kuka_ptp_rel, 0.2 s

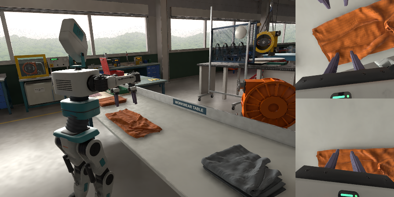R joints 89 13 -95 62 -95 84 -93, 594 -102 922, 9 -7 -99, -62 -79 0, 46. L joints 82 13 -85 88 82 -93 37, 454 8 924, 0 0 -100, -62 -79 0, 45. Torso joints 388. Base. Camera -828 -1161 1417, 81 52 -25, 53 -85 -5

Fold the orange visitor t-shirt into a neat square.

R: PTP_REL {A1 -0.01, A2 -0.03, A3 0.00, A4 -0.05, A5 0.00, A6 0.00, A7 -0.02}
SET_base({forward 0.0, left 0.0, turn_left 5.89})
